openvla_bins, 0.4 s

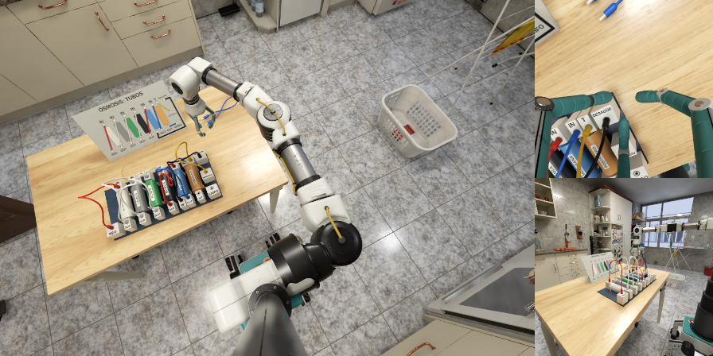R -284 -223 1096, 0 36 93, 85 49 -19, 36, tips 0 -24 199, 21 12 199, -22 12 200. Base. Camera 1121, 0 -36 -93

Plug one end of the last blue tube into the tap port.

139 123 134 128 145 173 53 128 128 128 128 128 128 128 128 128 128 128 128
